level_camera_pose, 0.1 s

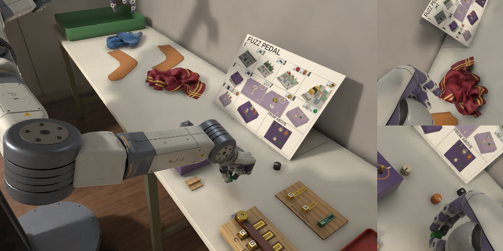R 121 571 536, 0 100 0, 70 0 71, 6, tips 15 37 124, 24 57 125, 6 59 125, -10 41 58, -22 40 53. L -255 301 1183, 1 100 -1, -99 1 14, 36, tips 15 -12 125, 14 -82 125, 6 -44 74, -10 -40 66, -22 -39 60. Base. Camera 627, 1 60 80, 100 -1 0
R530643384500600500570500571006t500500500i500500500m500500500r500500500l500500500 L436575546501600499401501514036t500500500i500500500m500500500r500500500l500500500 B500500500

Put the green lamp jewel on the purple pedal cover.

R518640392500600500581500559000t502522491i498490496m500488494r500500498l500501499 Lm499500500l500500501
